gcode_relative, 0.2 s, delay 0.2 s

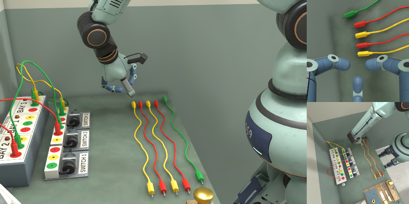R 380 -239 66, -36 -39 -85, 58 62 -53, 29, tips 0 -23 132, 19 11 133, -19 11 133. Base. Camera 455 749 483, -14 -90 -42, -99 15 0

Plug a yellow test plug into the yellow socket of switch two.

G91 G1 X-7.7 Y-9.3 Z-18.2 A0.1 B0.1 C-1.6 S31.8
